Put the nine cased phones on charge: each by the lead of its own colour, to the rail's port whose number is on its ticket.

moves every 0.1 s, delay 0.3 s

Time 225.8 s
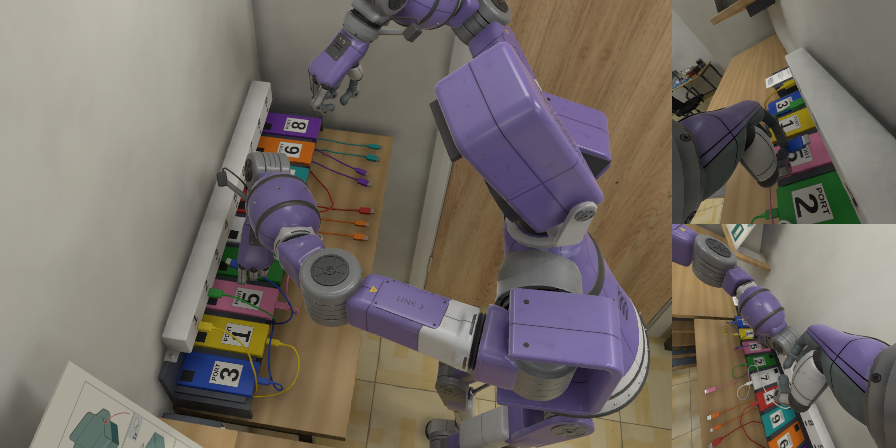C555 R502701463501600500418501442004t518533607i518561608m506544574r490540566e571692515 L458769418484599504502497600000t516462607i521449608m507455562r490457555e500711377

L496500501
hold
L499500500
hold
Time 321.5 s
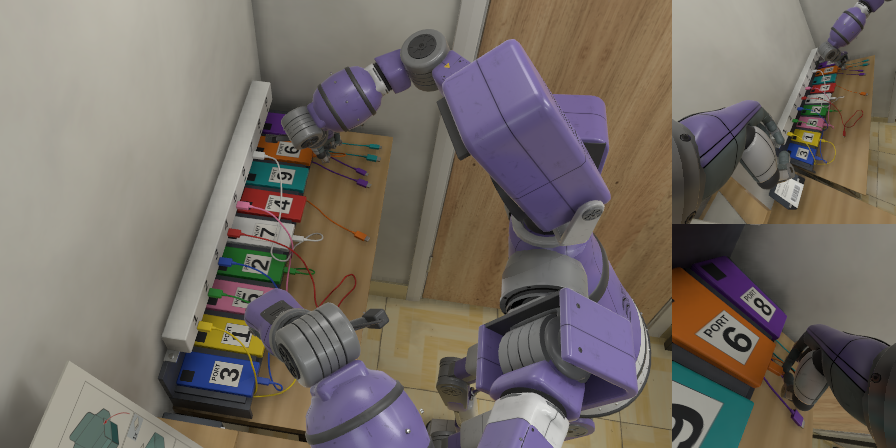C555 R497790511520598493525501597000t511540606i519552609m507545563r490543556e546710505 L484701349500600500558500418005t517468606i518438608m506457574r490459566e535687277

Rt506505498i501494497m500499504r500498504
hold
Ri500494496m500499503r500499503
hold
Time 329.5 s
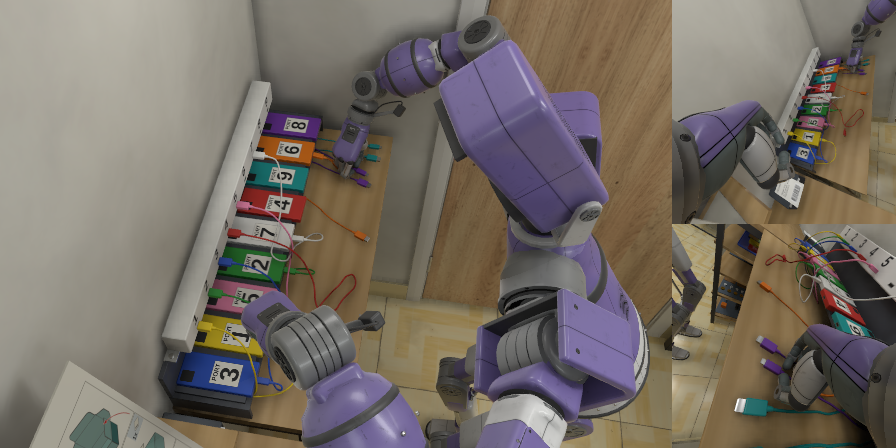C555 R512803511503600506447507416000t518536606i519558608m507544574r490540566e578711516 L484701349500600500558500418005t517468606i518438608m506457574r490459566e535687277

Rt500498500i500499500
R501503503t500502498i501496498
Rt500504497i501495497m500500497r500500498
Rt500504498r500500497
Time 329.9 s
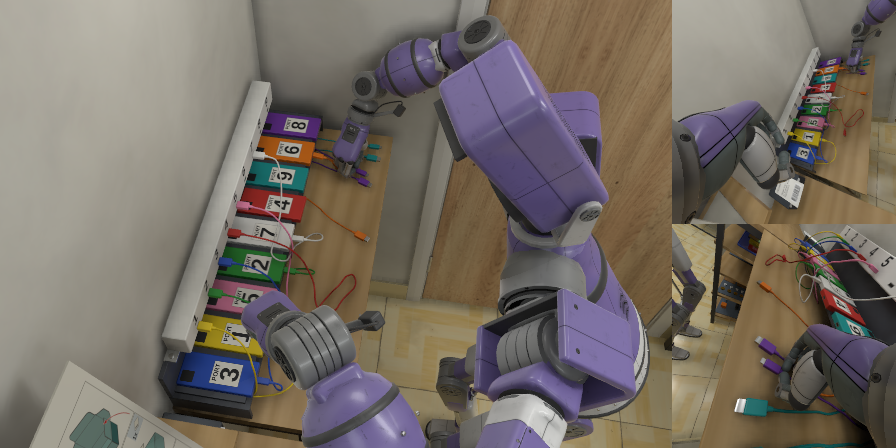C555 R512803511503600506447507416000t518538607i519553609m507544574r490540566e578711516 L484701349500600500558500418005t517468606i518438608m506457574r490459566e535687277

Rm500500497
Rt501505498i501495497m500500497r500500497
Ri501494497m500500497r500500497
Rt501506497m500500497
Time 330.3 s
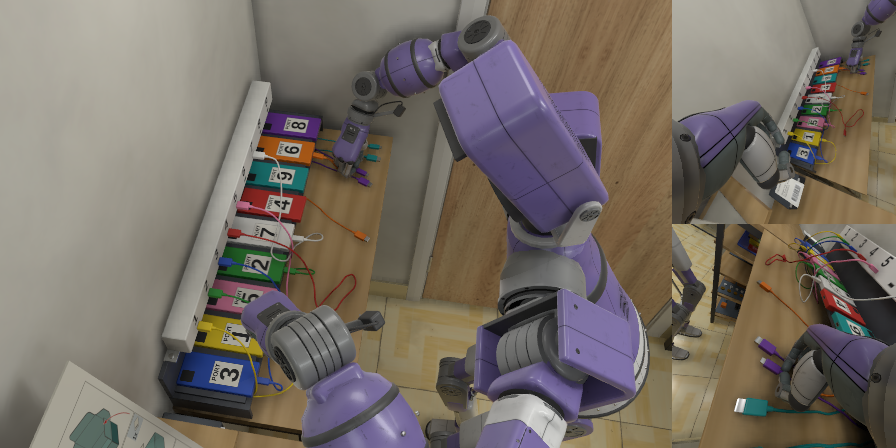C555 R512803511503600506447507416000t518537606i519553608m507544571r490540564e578711516 L484701349500600500558500418005t517468606i518438608m506457574r490459566e535687277

Rt501507497i502493496m500500497r500500497
hold
Ri501493496m500500497r500501497
hold
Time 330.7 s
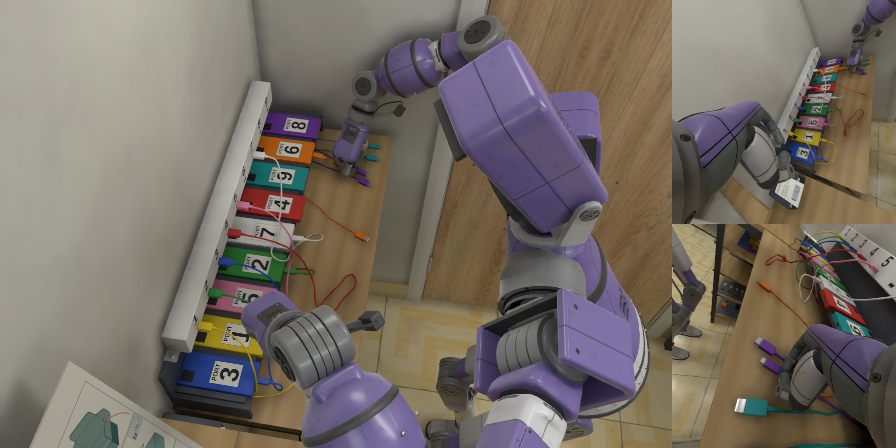C555 R512803511503600506447507416000t518537606i519553608m507544568r490540561e578711516 L484701349500600500558500418005t517468606i518438608m506457574r490459566e535687277

Ri499493496m500500497
Rt501508496m500501498r500501499
hold
hold
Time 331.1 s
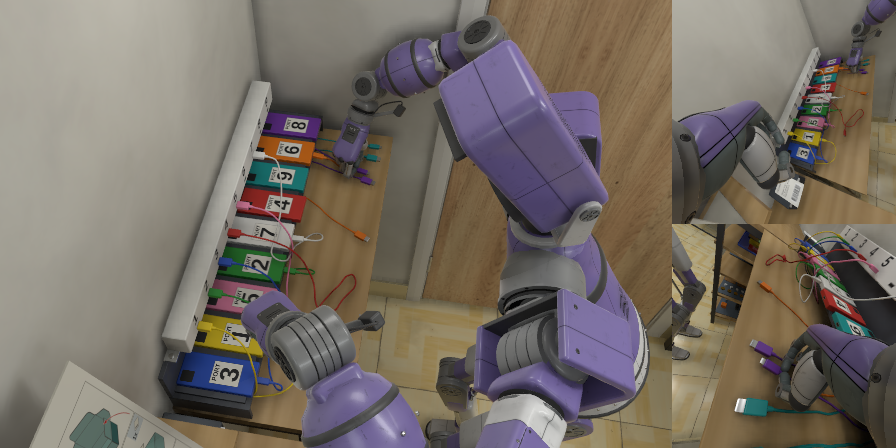C555 R512803511503600506447507416000t517537607i520552608m507544565r490541557e578711516 L484701349500600500558500418005t517468606i518438608m506457574r490459566e535687277

R500501502r500501499
R500501503
R500498503501500499500
R500494503502501499500
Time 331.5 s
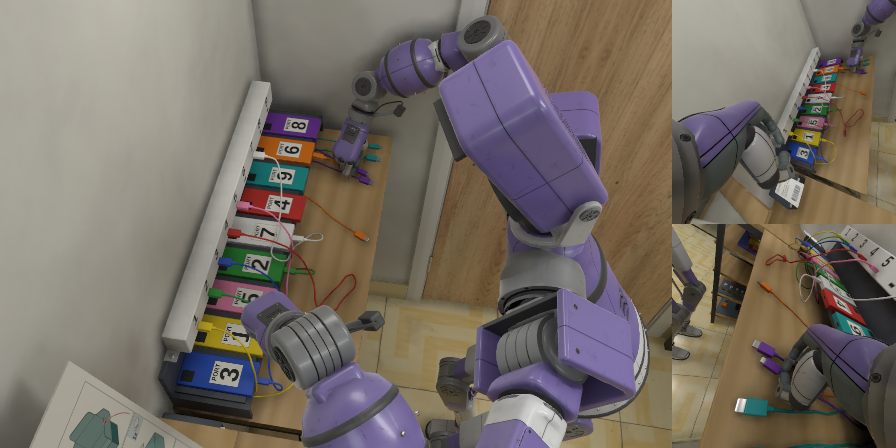C555 R512803511503600506447507416000t517537606i519552608m507545563r490542556e578711516 L483701349500600500558500418005t517468606i518438608m506457574r490459566e535687277

R499490503503504498500
R497487502503508498500
R495486500503514498500
R494487499503520497500
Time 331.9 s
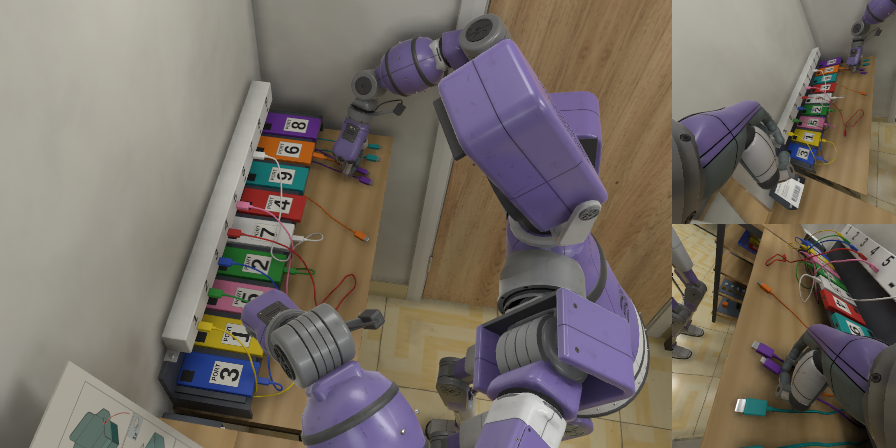C555 R513801512505600508446509416000t517538606i519552608m507545563r490543556e579710516 L483701349500600500558500418005t517468606i518438608m506457574r490459566e535687277

R492487499503526497500
R490487499502530498500
R490488500501532498500
R492489502501532498500
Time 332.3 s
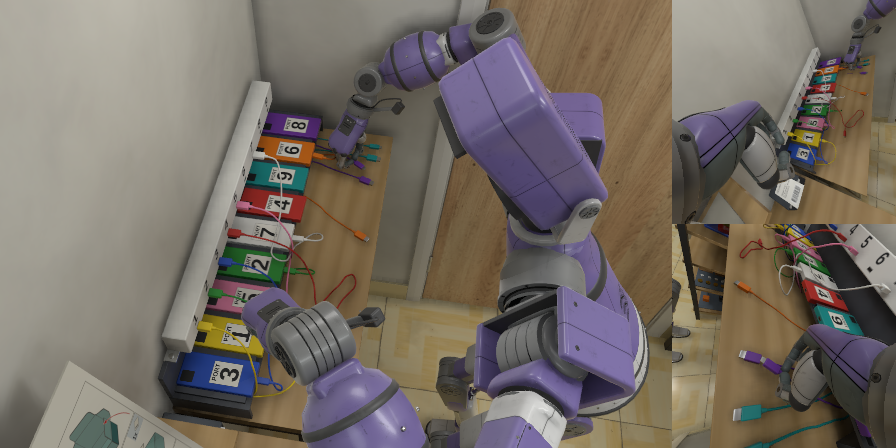C555 R511795512511599510428515432000t517538606i519552608m507545563r490543556e583707517 L484701350500600500558500418005t517468606i518438608m506457574r490459566e535687277

R494488504500532499500
R494488506500533501500
R494488508500533502500
R494488509500533502500
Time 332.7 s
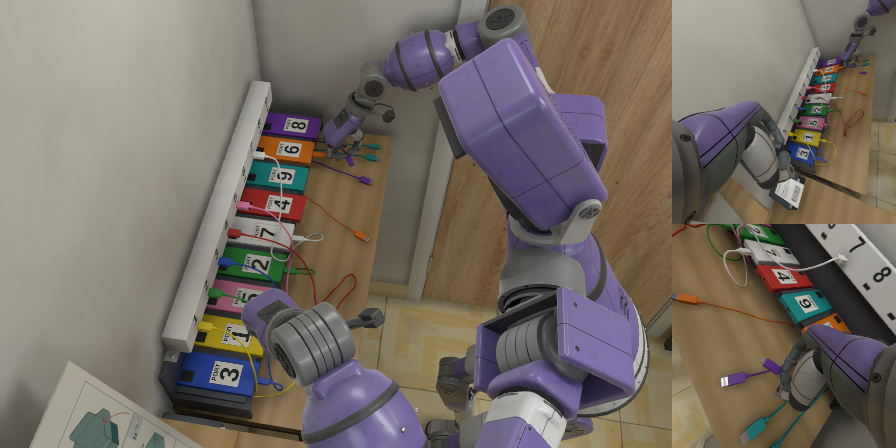C555 R508790512518598506406519472000t517537607i519552608m507545563r490543556e587705517 L484701350500600500558500418005t517468606i518438608m506457574r490459566e535687277

R495489509500533502500
R498492508500533501500
R500494508502534501500
R502496509503533501500
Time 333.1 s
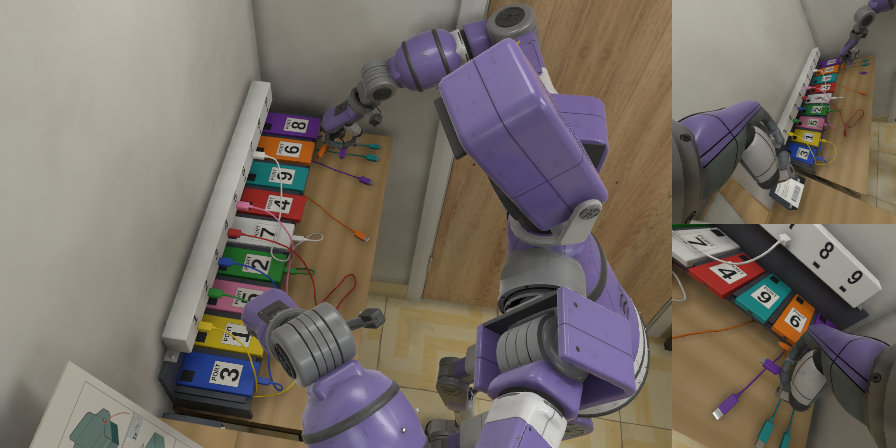C555 R505785515515599497404515524000t517537607i519552608m507545563r490543556e591705517 L483701350500600500558500418005t517468606i518438608m506457574r490459566e535687277

R504500510503532501500
R505503512503532500500e488497501
R506505512503531499500
R505504513503532499500
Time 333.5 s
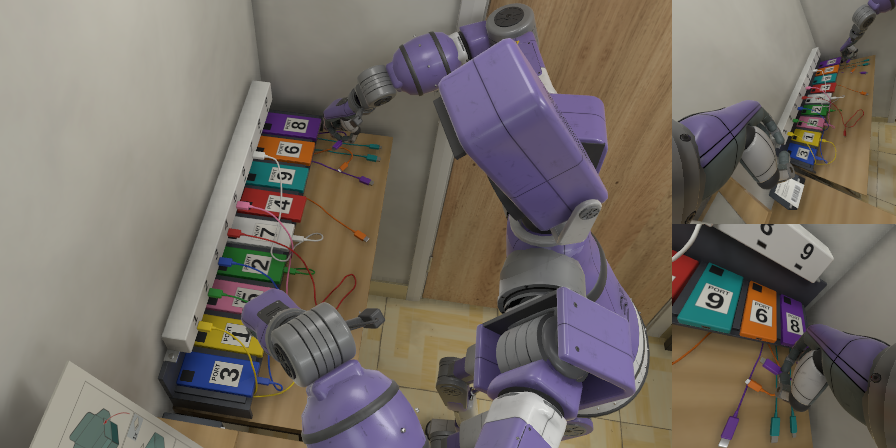C555 R506783519511599494427512567000t517537607i519552608m507545563r490543556e589705517 L484701350500600500558500418005t517468606i518438608m506457574r490459566e535687277

R507505512503532499500
R506505512503532498500
R505505511503530498500
R502506510503528498500
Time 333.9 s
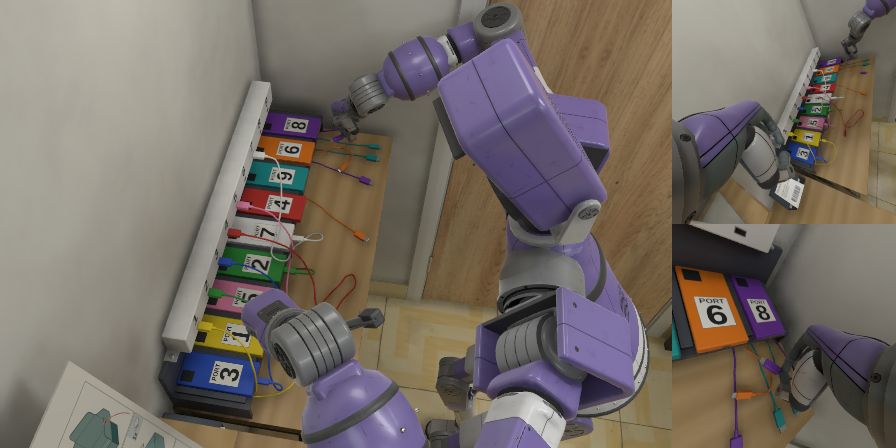C555 R508784524509599493460510591000t517537607i519552608m507545563r490543556e584704517 L484701350500600500558500418005t517468606i518438608m506457574r490459566e535687277

R498506508502525498500
R494507506501521498500
R491507504501516499500
R490507502500511500500
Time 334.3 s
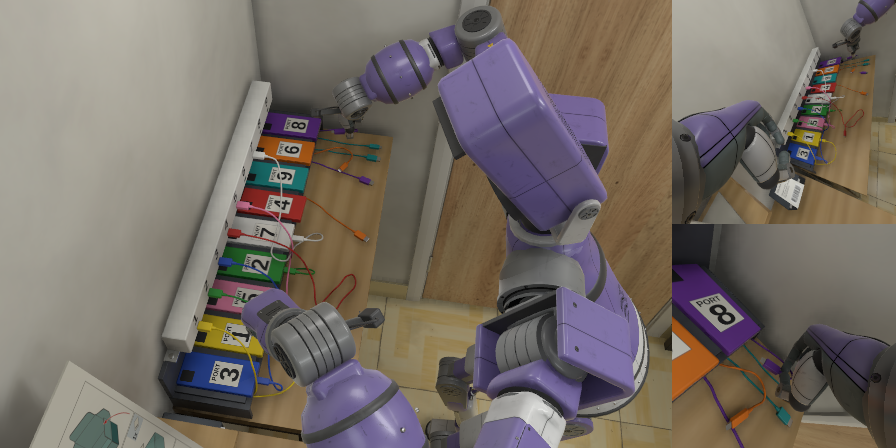C555 R510787529508599493503506600000t517537607i519552608m507545563r490543556e575705516 L484701350500600500558500418005t517468606i518438608m506457574r490459566e535687277

R493505502500507500500
R496503501500504500500
R498501500
hold
